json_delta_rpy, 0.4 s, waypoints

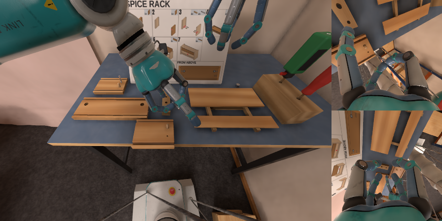R 420 -165 230, -1 0 -100, -82 58 1, 35, tips 0 -24 123, 24 0 123, 0 25 123, -25 0 123. L 322 -46 126, -23 -50 -84, 45 -81 36, 1, tips 0 7 111, 83 0 118, 0 -7 111, -83 0 118. Base. Head -5 52. Camera 151 -7 330, 61 -5 -79, -9 -100 0

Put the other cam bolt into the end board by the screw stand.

{"right": {"position": {"x": -0.1, "y": -0.1, "z": -0.2}, "rotation": {"roll": -0.1, "pitch": -0.1, "yaw": 0.7}, "thumb": {"thumb_x": 0.0, "thumb_y": -0.3, "thumb_z": 0.8}, "index": {"index_x": 0.1, "index_y": 0.0, "index_z": 0.0}, "middle": {"middle_x": 0.0, "middle_y": 0.1, "middle_z": 0.0}, "ring": {"ring_x": -0.1, "ring_y": 0.0, "ring_z": 0.0}}, "left": {"position": {"x": 36.9, "y": -11.0, "z": 24.4}, "rotation": {"roll": -15.4, "pitch": 17.8, "yaw": 19.1}, "grip": 0.00, "thumb": {"thumb_x": 0.0, "thumb_y": -3.0, "thumb_z": -2.0}, "index": {"index_x": -0.9, "index_y": 0.0, "index_z": 0.9}, "middle": {"middle_x": 0.0, "middle_y": 3.6, "middle_z": -2.0}, "ring": {"ring_x": 1.0, "ring_y": 0.0, "ring_z": 0.9}}, "base": {"forward": 0.3, "left": 0.0, "turn_left": -0.1}, "head": {"pan": -0.1, "tilt": 0.1}}
